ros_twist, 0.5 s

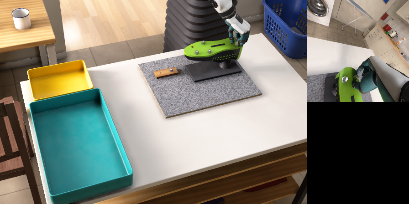R 595 -234 1012, 0 -1 -100, 70 71 -1, 12, tips 15 28 124, 15 66 126, 6 44 74, -10 40 66, -21 39 60. Base. Camera 1707 -1241 2097, -62 34 -71, 45 89 4

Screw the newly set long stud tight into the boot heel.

twist: {linear: {x: -0.001, y: 0.002, z: 0.002}, angular: {x: 0.01, y: 0.01, z: 1.11}}
gripper: {position: 0.003}
thumb: {thumb_x: -0.001, thumb_y: 0.013, thumb_z: 0.000}
index: {index_x: 0.003, index_y: -0.020, index_z: 0.001}
middle: {middle_x: 0.000, middle_y: 0.000, middle_z: 0.000}
ring: {ring_x: 0.000, ring_y: 0.000, ring_z: 0.000}
little: {little_x: 0.000, little_y: 0.000, little_z: 0.000}
cmd_vel: {linear: {x: 0.000, y: 0.000}, angular: {z: 0.000}}
